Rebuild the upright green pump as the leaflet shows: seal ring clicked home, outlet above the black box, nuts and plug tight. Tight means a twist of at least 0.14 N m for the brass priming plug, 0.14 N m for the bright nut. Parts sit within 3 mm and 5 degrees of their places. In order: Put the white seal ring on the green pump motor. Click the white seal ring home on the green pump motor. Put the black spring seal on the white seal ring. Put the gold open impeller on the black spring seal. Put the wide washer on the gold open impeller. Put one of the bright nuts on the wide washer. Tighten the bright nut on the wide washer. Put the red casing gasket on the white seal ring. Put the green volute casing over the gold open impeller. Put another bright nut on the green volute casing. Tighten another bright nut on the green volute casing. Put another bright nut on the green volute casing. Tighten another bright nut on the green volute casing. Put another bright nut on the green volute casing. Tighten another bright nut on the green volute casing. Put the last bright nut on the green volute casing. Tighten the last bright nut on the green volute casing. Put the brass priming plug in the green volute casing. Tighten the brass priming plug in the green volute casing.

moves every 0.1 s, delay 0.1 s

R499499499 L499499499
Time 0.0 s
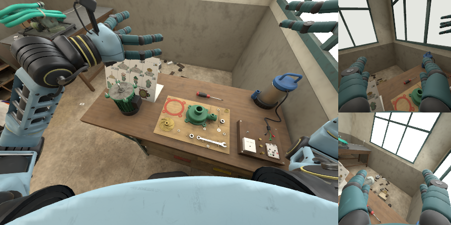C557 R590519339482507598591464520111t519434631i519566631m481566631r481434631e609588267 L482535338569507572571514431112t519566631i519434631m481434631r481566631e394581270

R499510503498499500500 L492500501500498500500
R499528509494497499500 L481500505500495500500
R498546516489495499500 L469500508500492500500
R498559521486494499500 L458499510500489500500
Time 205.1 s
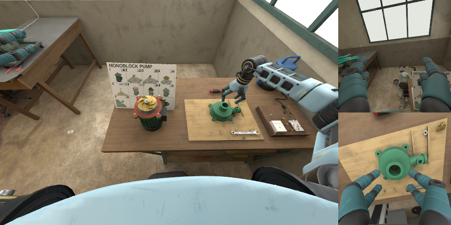C557 R591627355500600500598500479057t519463631i519537631m481537631r481463631e613559283 L388535331489507599599514510112t519566631i519434631m481434631r481566631e388590229

hold
R500513499500501500500
R499527499
R499538499
R500540499
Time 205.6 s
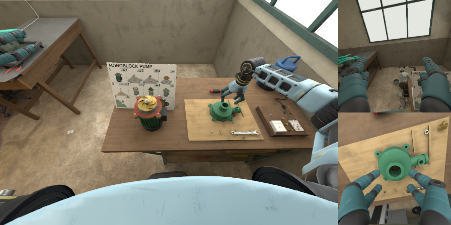C557 R591632355500600500598500478057t519463631i519537631m481537631r481463631e612561284 L388535331489507599599514510112t519566631i519434631m481434631r481566631e388590229

R500535498
R500528498
R500520498
R500514499
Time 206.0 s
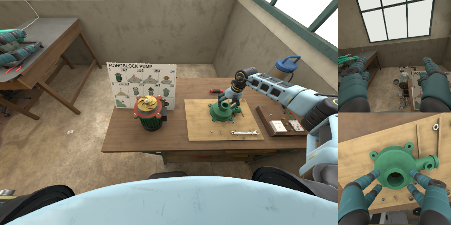C557 R591642355500600500598500478057t519463631i519537631m481537631r481463631e610564285 L388535331489507599599514510112t519566631i519434631m481434631r481566631e388590229

R501508499
R500504499
hold
Rt500505500i500495500m500495500r500505500
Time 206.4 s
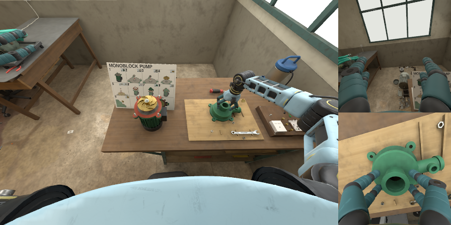C557 R591646355500600500598500478057t519463631i519537631m481537631r481463631e610565285 L388535331489507599599514510112t519566631i519434631m481434631r481566631e388590229

hold
Rt500505500i500495500m500495500r500505500
Rt500505500i500495500m500495500r500505500
Rt500505500i500495500m500495500r500505500
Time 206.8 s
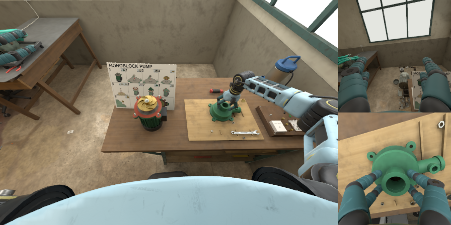C557 R591646355500600500598500478049t519467631i519533631m481533631r481467631e610565285 L388535331489507599599514510112t519566631i519434631m481434631r481566631e388590229

Rt500505500i500495500m500495500r500505500
Rt500505500i500495500m500495500r500505500
Rt500505500i500495500m500495500r500505500
Rt500505500i500500499m500499500r500505500
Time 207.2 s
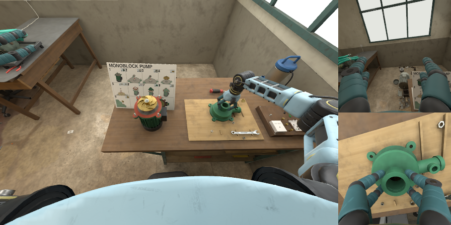C557 R591646355500600500598500478037t519474631i519528631m481527631r481473631e610565285 L388535331489507599599514510112t519566631i519434631m481434631r481566631e388590229

Rt500505500i500501500r500505500
Rt500499500r500505500
Rt500506498i500487497m500487497r500511497
Rt500521492i500465486m500464485r500531486
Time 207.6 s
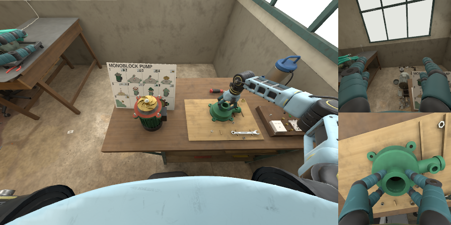C557 R591646355500600500598500478035t519477631i519529631m481528631r481477631e610565285 L388535331489507599599514510112t519566631i519434631m481434631r481566631e388590229

Rt500527488i500458479m500457478r500539478
Ri500461480m500460479
Rm500462480r500538478
R500497500
R500494499
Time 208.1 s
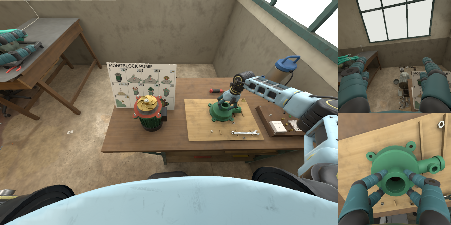C557 R591646355500600500598500478029t519479630i519525631m481524631r481479631e609565285 L388535331489507599599514510112t519566631i519434631m481434631r481566631e388590229

R500490499
R500484499t499528487i500458476m500457475r500542474
R500478499t499531484i500454471m500454470r500545469
R499475499t499533481i500450466m500450465r500548463
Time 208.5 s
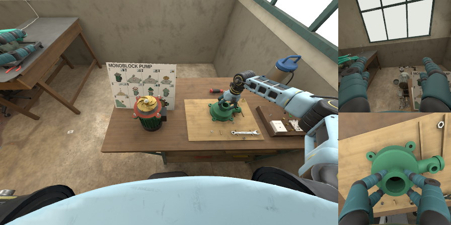C557 R590644354499600500598501478029t519479630i519525631m481524631r481479631e610564283 L388535331489507599598514510112t519566631i519434631m481434631r481566631e387590228

R498476498
R498476498m500451464
hold
hold
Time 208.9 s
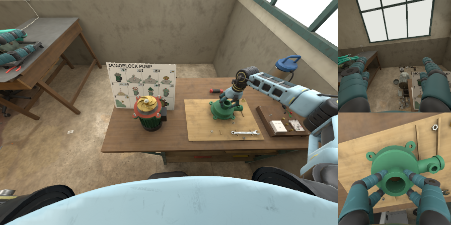C557 R591639355499600500598501478028t519480630i519524631m481524631r481479630e611563283 L388535331489507599598514510112t519566631i519434631m481434631r481566631e388590228

hold
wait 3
R498493498
R497493498
hold
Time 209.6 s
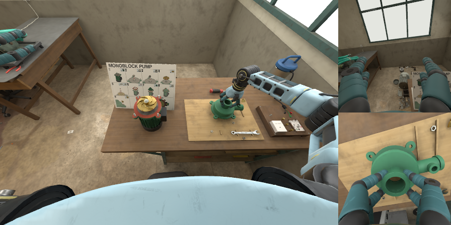C557 R590638355499600500598501478028t519480630i519524631m481524631r481479630e611562283 L388535331489507599598514510112t519566631i519434631m481434631r481566631e388590228

hold
hold
hold
R498476498
R496459497
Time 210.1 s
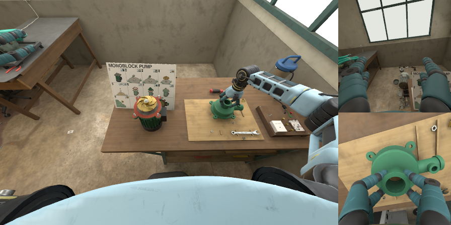C557 R590637354499600500598501478028t519480630i519524631m481524631r481479630e611562283 L388535331489507599598514510112t519566631i519434631m481434631r481566631e388590228

R489445496
R480440494e502483503
R471440494e499482506
R465442493500500499500e496483509
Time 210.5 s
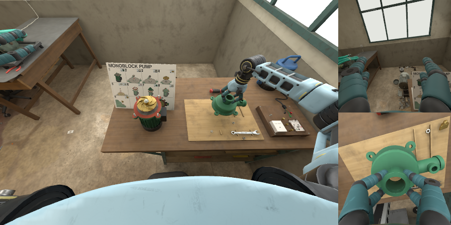C557 R587624354499600500598501478028t519480630i519524631m481524631r481479630e613559282 L388535331489507599598514510112t519566631i519434631m481434631r481566631e387590228

R460445492e494486510
R457447492e490487514
R454450491500500499500e488489515
R453452491e484489519
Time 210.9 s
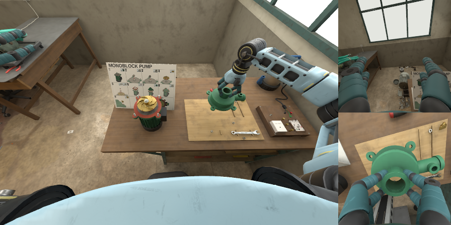C557 R573607352500600500598500478028t519480630i519524631m481524631r481479630e611553285 L388535331489507599598514510112t519566631i519434631m481434631r481566631e388590228

R451454490e482489520
R450456490e479487522
R448458490500500499500e476488523
R446461489e473488524
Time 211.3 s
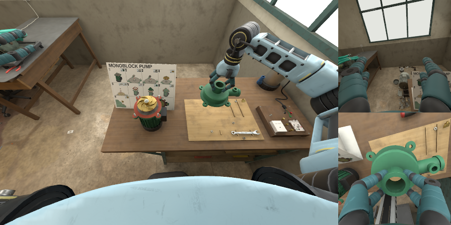C557 R558595350500600500598500478028t519480630i519524631m481524631r481479630e606550291 L388535331489507599598514510112t519566631i519434631m481434631r481566631e388590228

R445464489e470489524
R444467489e467488524
R443471488e464489524
R442475488500500499500e461487523
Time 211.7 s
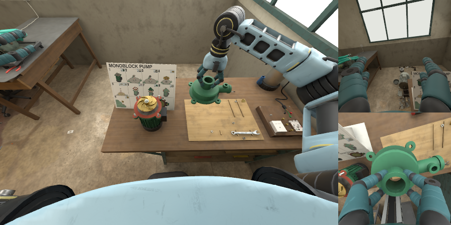C557 R541586347500600500598500478028t519480630i519524631m481524631r481479630e597547298 L388535331489507599598514510112t519566631i519434631m481434631r481566631e388591228

R441479488
R440482488e458487519
R440486488e456484517
R440489488e455483514
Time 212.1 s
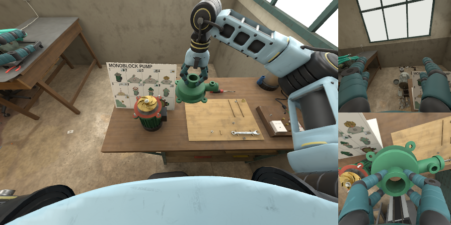C557 R522582345501600499597499478028t519480630i519524631m481524631r481479630e585544304 L388535331489507599599514510112t519566631i519434631m481434631r481566631e388591228

R440493488e451488513
R440495488e451492510
R440497488e448495508
R441498488500501500500e446495505
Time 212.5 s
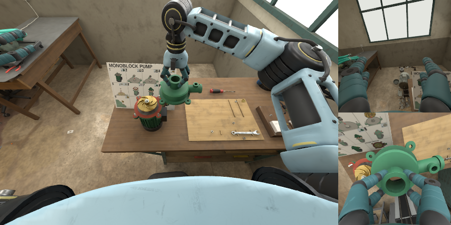C557 R503582342501600499597499478028t519480630i519524631m481524631r481479630e570541308 L388535331489507599599514510112t519566631i519434631m481434631r481566631e389591228

R441498488e444497502
R442498488e444497498
R447498488e448496495
R454498489e450497494
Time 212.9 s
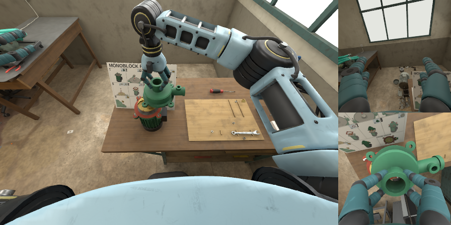C557 R487583339501600499597498477028t519480630i519524631m481524631r481479630e558540309 L388535331489507599599514510112t519566631i519434631m481434631r481566631e389590228

R463497491501500499500e460496491
R473496493e467498492
R484495495e480498493
Re487499496
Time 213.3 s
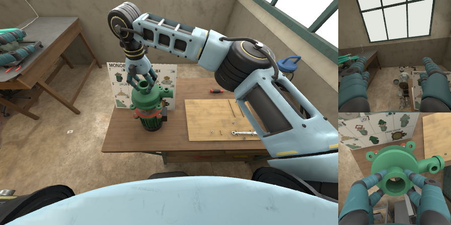C557 R474584337502600499597498477028t519480630i519524631m481524631r481479630e543540307 L388535331489507599599514510112t519566631i519434631m481434631r481566631e389590228

hold
hold
hold
hold
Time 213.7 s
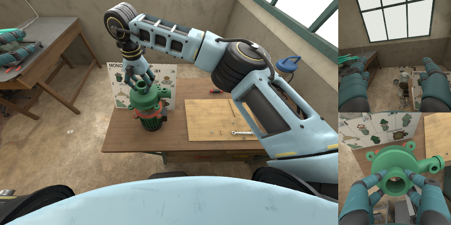C557 R473584337502600499597498477028t519480630i519524631m481524631r481479630e542540306 L388535331489507599599514510112t519566631i519434631m481434631r481566631e389590228

hold
R502494498
R503494498
R505495498
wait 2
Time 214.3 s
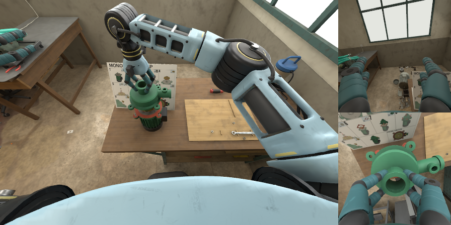C557 R474584337502600499597498477028t519480630i519524631m481524631r481479630e543540306 L388535331489507599599514510112t519566631i519434631m481434631r481566631e389590228

hold
R502493497500500499500
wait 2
R503501498500500500500
R504509498
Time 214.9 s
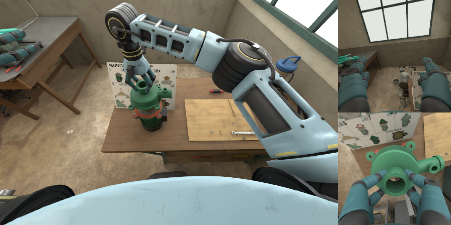C557 R474584337502600499597498477028t519480630i519524631m481524631r481479630e543541307 L388535331489507599599514510112t519566631i519434631m481434631r481566631e389590228

R504516498
R503518498500500500500
R502516498
R501512497
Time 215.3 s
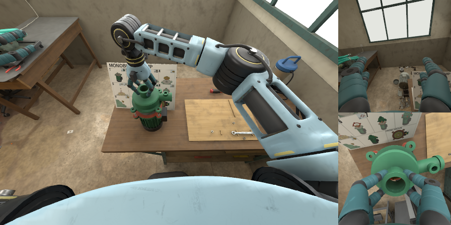C557 R475592337501600499597499477028t519480630i519524631m481524631r481479630e544544307 L388535331489507599599514510112t519566631i519434631m481434631r481566631e389590228

R502508497
R502505497
R502503498
R502501498
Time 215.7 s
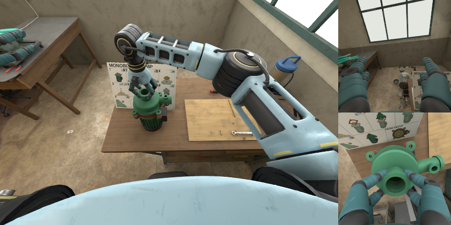C557 R475595337501600499597499477028t519480630i519524631m481524631r481479630e545546307 L388535331489507599599514510112t519566631i519434631m481434631r481566631e389590228

R502500498
R502499498
R502499498
R502499498
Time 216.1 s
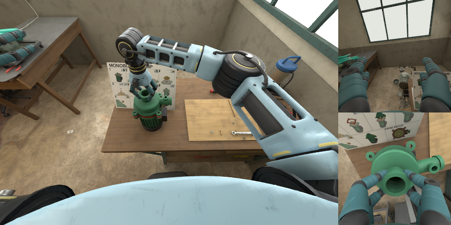C557 R475598337501600499597499477028t519480630i519524631m481524631r481479630e545547307 L388535331489507599599514510112t519566631i519434631m481434631r481566631e389590228

hold
hold
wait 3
R502497498
R502499498
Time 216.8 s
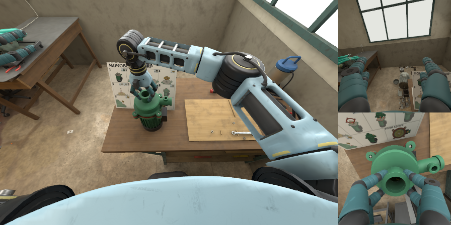C557 R475599337501600499597499477028t519480630i519524631m481524631r481479630e545547308 L388535331489507599599514510112t519566631i519434631m481434631r481566631e389590228

R502502498
R502502498
R502502498
R502506498500500500500t500526487i500459477m500459476r500539476
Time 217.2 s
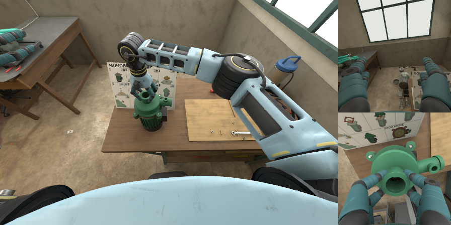C557 R475601337501600499597499477028t519480630i519524631m481524631r481479630e545549308 L388535331489507599599514510112t519566631i519434631m481434631r481566631e389590228

R502504498t500509497i500484495m500484495r500515495
R502503498t500499500i500501500m500501500r500499500
Rt499497500i500503500m500503500r500497500
Rt499496500i500505500m500505500r500496500
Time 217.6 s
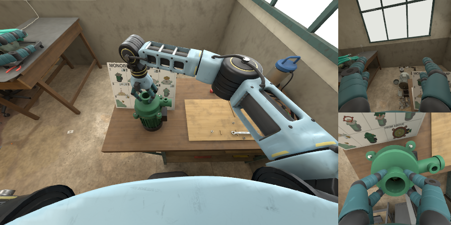C557 R475602338501600499597499477032t519477630i519526631m481525631r481477631e545549308 L388535331489507599599514510112t519566631i519434631m481434631r481566631e389591229

Rt499486501i500513500m500513500r500485500
Rt500484501r500484500
Rt500490501i500507500m500508500r500490500
Rt500497500
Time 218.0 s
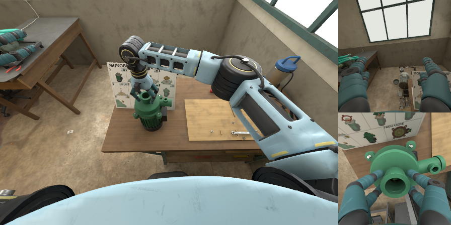C557 R475603338501600499597499477054t519465631i519536631m481535631r481466631e545549308 L388535331489507599599514510112t519566631i519434631m481434631r481566631e389590228

Rt500501500i500499500
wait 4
R501499499
hold
hold
R501492499
R501484499
R501478499
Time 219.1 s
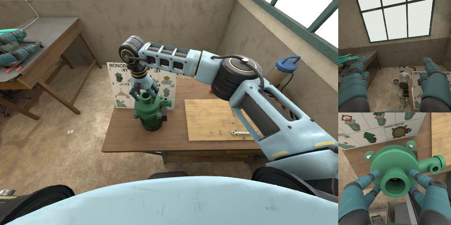C557 R474602338501600499597499477058t519463631i519537631m481537631r481463631e545549308 L388535331489507599599514510112t519566631i519434631m481434631r481566631e389590229

R501476499
R501478499
R501482499
R501488498
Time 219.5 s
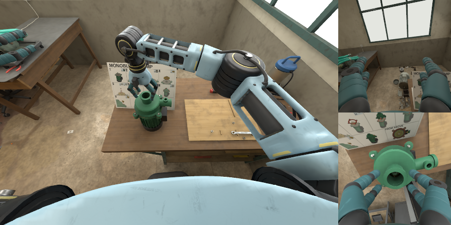C557 R474595338501600499597499477058t519463631i519537631m481537631r481463631e544545308 L388535331489507599599514510112t519566631i519434631m481434631r481566631e389590229

hold
hold
hold
R502499499
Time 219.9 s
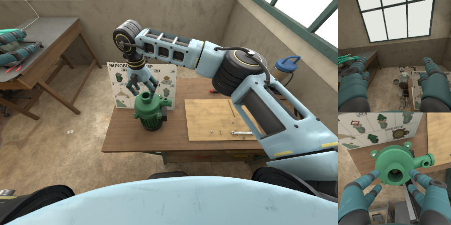C557 R474593338501600499597499477058t519463631i519537631m481537631r481463631e544545308 L388535331489507599599514510112t519566631i519434631m481434631r481566631e389590229

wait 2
Rt500496501i500504501m500504501r500496501
Rt500486502i500514502m500513502r500487502
Rt500478501i500523501m500523501r500477501
Rt500477499i500525499m500524499r500476499
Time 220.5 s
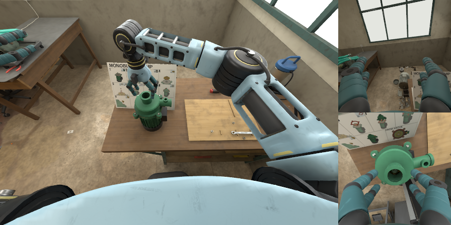C557 R474593338501600499597499477082t519450633i519548633m481548633r481452633e544545308 L388535331489507599599514510112t519566631i519434631m481434631r481566631e389590229

Rt500484498m500518498r500482498
hold
Rm500504499
hold
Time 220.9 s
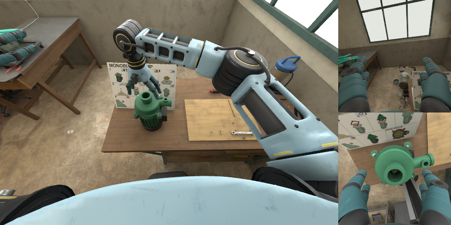C557 R474593338501600499597499477111t519434631i519566631m481566631r481434631e544545308 L388535331489507599599514510112t519566631i519434631m481434631r481566631e389590229

hold
B497494506
B492485518
B487474530
B483464541
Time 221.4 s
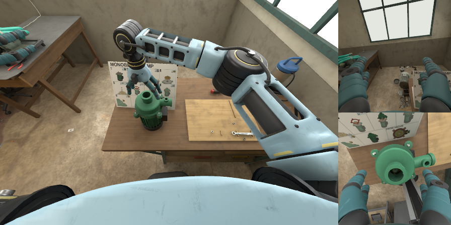C557 R475593337501600498597498477111t519434631i519566631m481566631r481434631e547544307 L389536331489507599599514510112t519566631i519434631m481434631r481566631e392590225

B480455551
B477448559
B475443564
B474441566
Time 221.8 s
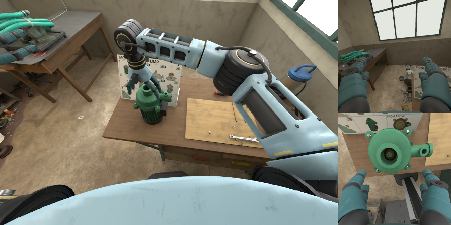C557 R475592338501600499597499477111t519434631i519566631m481566631r481434631e545545308 L389535331489507599599514510112t519566631i519434631m481434631r481566631e389590229

B474441567
B475443565
B476446561
B479453554
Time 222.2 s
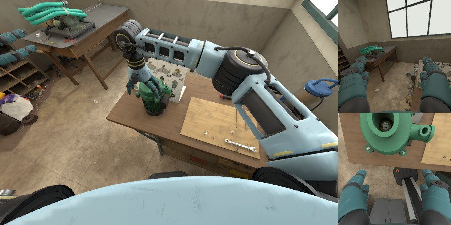C557 R475592338501600499597499477111t519434631i519566631m481566631r481434631e544545309 L388535331489507599599514510112t519566631i519434631m481434631r481566631e389590229

B482461545
B486470534
B491481522
B496492509
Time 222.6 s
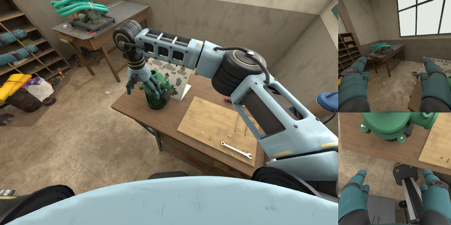C557 R474592338501600499597499477111t519434631i519566631m481566631r481434631e543545309 L388535332489507599599514510112t519566631i519434631m481434631r481566631e388590229

hold
hold
hold
hold
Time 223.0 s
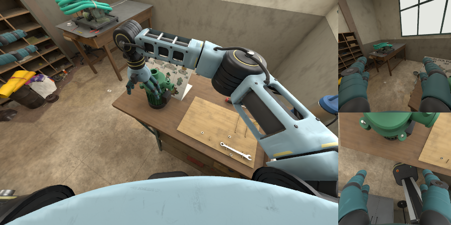C557 R474593338501600498597499477111t519434631i519566631m481566631r481434631e544545308 L388535332489507599599514510112t519566631i519434631m481434631r481566631e389590228

hold
hold
hold
hold
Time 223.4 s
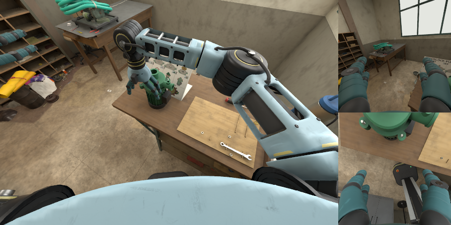C557 R474592338501600499597499477111t519434631i519566631m481566631r481434631e544545308 L388535331489507599599514510112t519566631i519434631m481434631r481566631e388590229

R512496513500506500500t500511500i500489500m500489500r500511500
R525493527500512500500t500512500i500488500m500488500r500512500
R541493538500518500500t500511500i500489500m500489500r500511500
R551496541501522500500t500511500i500489500m500490500r500511500
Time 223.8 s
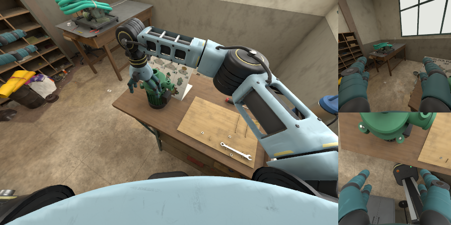C557 R477592341501600498596499472099t519443631i519558632m481558632r481442632e546544308 L388535331489507599599514510112t519566631i519434631m481434631r481566631e389590229

R559501539501523500500t500512498i500489500m500489500r500511500
R563505535501524500500t500511494i500489496m500489497r500511496
R566509530501524500500t500514486i500489490m500490491r500511490
R568512526500524499500t500515483i500485483m500486484r500515483
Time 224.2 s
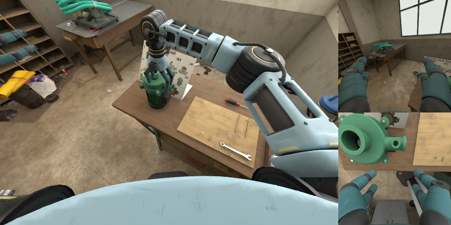C557 R494592354500600499587499450072t519457629i519545631m481546631r481454631e556544310 L388535331489507599599514510112t519566631i519434631m481434631r481566631e389590228

R569514523500524499500t500512486i500486484m500485483r500515484
R570515522500524499500t500509490i500489487m500488486r500512487
R569515522501523499500t500508495i500491491m500491490r500509491
R570515521501523499500t500510498i500492495m500492495r500508495
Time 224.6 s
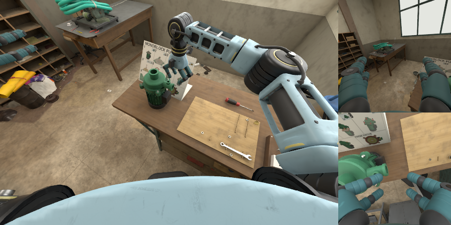C557 R515596362500600499571499429040t519473611i519529614m481529614r481471614e570546309 L388535331489507599599514510112t519566631i519434631m481434631r481566631e389590228

R570515520500523500500t500505500i500491498m500490498r500509498
R570516519500524500500t500505500i500494499m500491499r500506499
R570517515500524500500i500495500m500494500r500505500
R570519510501524499500t500503499i500498499m500498499r500502499
